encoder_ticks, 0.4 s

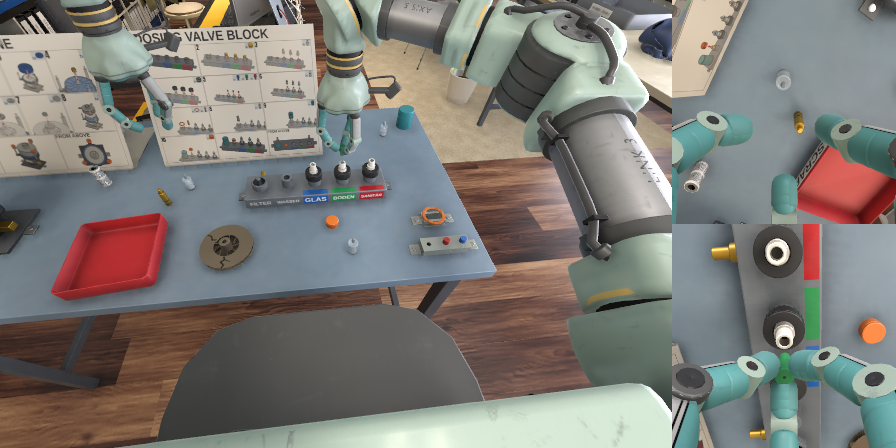R joints 101 15 -93 71 -117 114 52, 581 -69 133, 0 1 -100, -83 56 0, 8, tips 0 -12 146, 11 6 146, -10 6 146. L joints 115 28 -120 53 -98 109 -134, 627 299 187, 0 0 -100, -47 -88 0, 45, tips 0 31 147, 26 -16 146, -26 -15 147. Torso joints 300. Base. Head -6 52. Camera 102 -6 487, 61 -6 -79, -10 -99 0
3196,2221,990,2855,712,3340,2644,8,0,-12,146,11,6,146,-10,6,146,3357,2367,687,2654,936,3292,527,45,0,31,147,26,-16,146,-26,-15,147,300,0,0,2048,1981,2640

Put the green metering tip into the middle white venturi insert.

3157,2254,1019,2887,714,3296,2668,0,0,-2,141,-2,-1,138,2,-1,138,3357,2367,687,2654,936,3292,527,45,0,31,147,26,-16,146,-27,-14,147,300,0,0,2048,1983,2640
